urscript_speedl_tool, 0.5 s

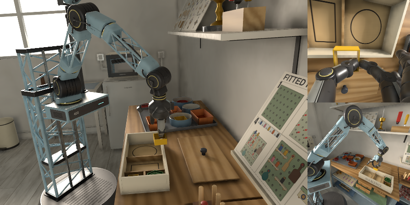R 4 466 1012, -2 98 21, -9 -21 97, 0, tips 0 -12 175, 30 95 176, 0 9 177, -30 95 176. Camera 604, -2 30 95, 100 6 0

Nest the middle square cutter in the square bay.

speedl(in_tool([0.161, -0.210, -0.053, 0.02, 0.00, 0.04]), a=5)
rq_move(255)
set_thumb([0.000, 0.000, 0.000])
set_index([0.000, 0.000, 0.000])
set_middle([0.000, 0.000, 0.000])
set_ring([0.000, 0.000, 0.000])
